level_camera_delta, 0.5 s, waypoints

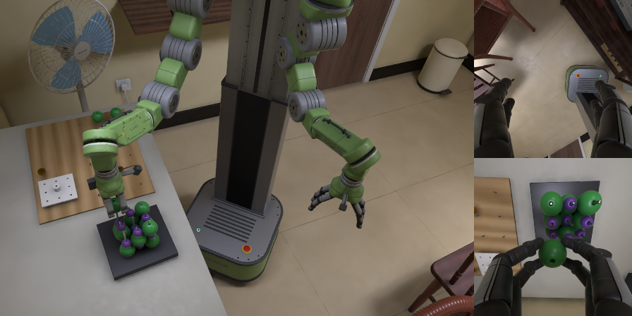R -271 996 697, 0 100 0, 45 0 -89, 25, tips 19 -21 146, 18 20 146, -18 19 145, -18 -20 145. L 385 1006 719, 0 100 0, -93 0 37, 126, tips 18 74 147, 18 -74 147, -18 -74 147, -18 74 147. Base. Camera 1993, 6 74 67, 100 -8 0

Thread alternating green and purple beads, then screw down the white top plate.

R501535500500500500485t499510497i500485495m500486495r500516494 L500500500500500500500 B500500500
